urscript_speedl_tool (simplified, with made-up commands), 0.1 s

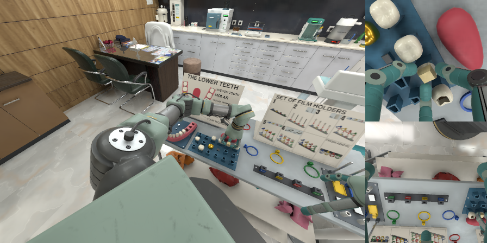R 403 391 59, 0 100 0, -58 0 82, 142, tips 0 -82 147, 71 41 147, -71 41 147. L 272 609 407, 0 100 0, 46 0 89, 29, tips 0 23 147, 20 -11 146, -18 -12 146. Base. Head 54 46. Camera 646, 0 72 69, 100 0 0

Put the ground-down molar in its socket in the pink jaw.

right: speedl(in_tool([0.000, 0.000, 0.000, 0.00, 0.00, 0.00]), a=5)
right: rq_move(0)
right: set_thumb([0.000, 0.000, 0.000])
right: set_index([0.000, 0.000, 0.000])
right: set_middle([0.000, 0.000, 0.000])
left: speedl(in_tool([0.002, -0.002, 0.005, 0.00, 0.00, 0.00]), a=5)
left: rq_move(210)
left: set_thumb([0.000, -0.034, 0.000])
left: set_index([-0.023, 0.015, 0.010])
left: set_middle([0.037, 0.016, 0.007])
set_base([0.000, 0.000, 0.00])
set_head([0.00, 0.00])
